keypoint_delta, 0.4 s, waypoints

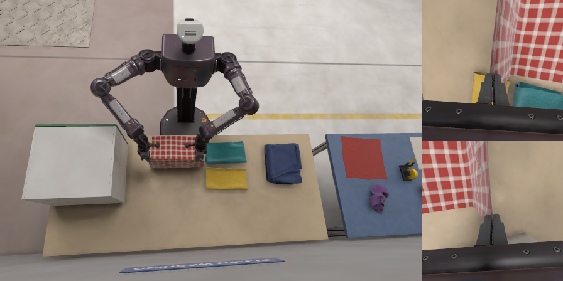R -225 1636 430, 15 92 -35, 5 -36 -93, 2. L 81 1635 442, -10 92 -37, -4 37 93, 2. Base. Camera 2686, 10 94 33, 99 -10 0

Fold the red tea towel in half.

R500529535500500495500495487 L503529533503496489503498498 B500500500
